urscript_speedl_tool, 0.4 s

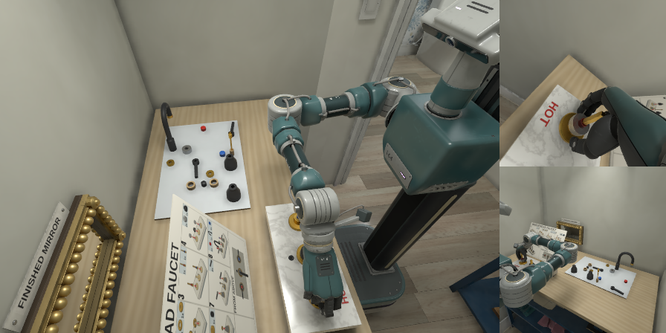R 153 633 187, -1 100 -2, 13 -1 -99, 40, tips 15 19 125, 24 74 125, 6 74 125, -10 40 66, -21 39 60. Base. Camera 717, -2 74 68, 100 2 0

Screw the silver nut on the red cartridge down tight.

speedl(in_tool([-0.002, 0.001, -0.003, 0.02, 0.00, -1.64]), a=5)
rq_move(148)
set_thumb([0.000, 0.000, 0.000])
set_index([0.000, 0.000, 0.000])
set_middle([0.000, 0.000, 0.000])
set_ring([0.000, 0.000, 0.000])
set_little([0.000, 0.000, 0.000])
set_base([0.000, 0.000, 0.000])
